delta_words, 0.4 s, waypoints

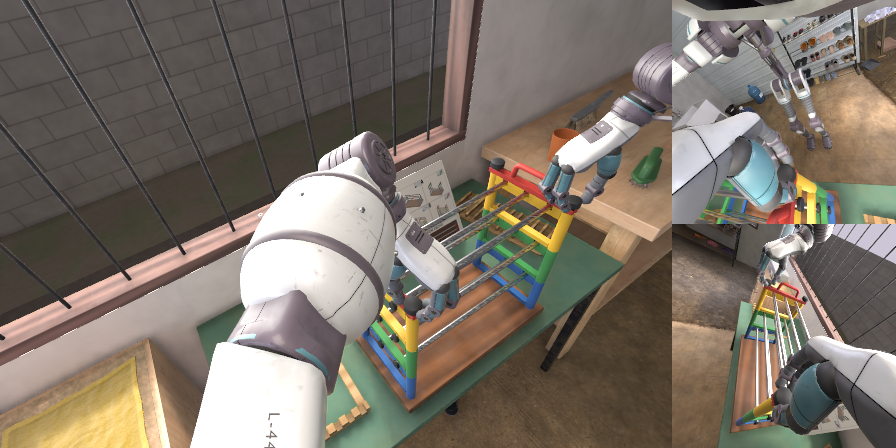R 425 505 561, 9 100 0, -100 9 -3, 25, tips 21 33 153, 34 78 155, 9 79 154. L 67 503 340, -7 100 6, -86 -9 50, 25, tips 22 -31 153, 34 -77 155, 9 -76 154. Base. Camera 918, -9 67 74, 99 13 0

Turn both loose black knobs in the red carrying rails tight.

R left 1 cw 8 tipleft 1 open 5t501497500i500503500m500503500 L left 1 away 1 cw 8 open 6t499504500i500497500m500496500 B501499500
